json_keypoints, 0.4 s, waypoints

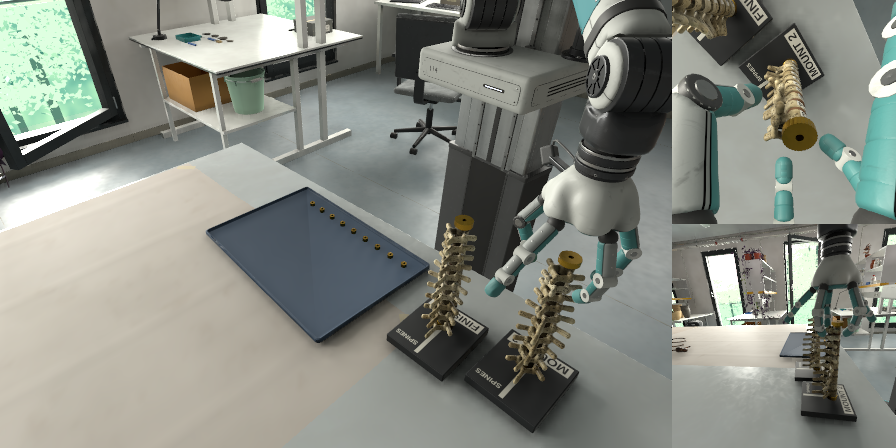R 494 532 239, 0 0 -100, -14 99 0, 70, tips 0 -43 146, 109 -35 133, 25 35 146, -25 34 147, -112 -37 129. Base. Camera 974 721 626, -45 -68 -59, -83 56 -2
{"arm": {"points": [494.3, 532.4, 358.8, 500.4, 487.4, 239.0, 487.8, 576.4, 238.6], "thumb": [0.0, -43.1, 146.4], "index": [108.5, -35.4, 133.2], "middle": [25.4, 34.9, 146.4], "ring": [-25.0, 34.3, 146.5], "little": [-112.4, -36.7, 129.1]}, "base": [0.0, 0.0, 0.000]}

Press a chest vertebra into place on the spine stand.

{"arm": {"points": [491.9, 535.3, 397.9, 488.7, 493.7, 278.1, 496.3, 575.9, 277.8], "thumb": [0.0, -40.9, 146.4], "index": [113.0, -37.1, 129.4], "middle": [23.6, 33.0, 146.4], "ring": [-23.2, 32.3, 146.5], "little": [-112.1, -36.8, 129.3]}, "base": [0.0, -0.1, -0.001]}
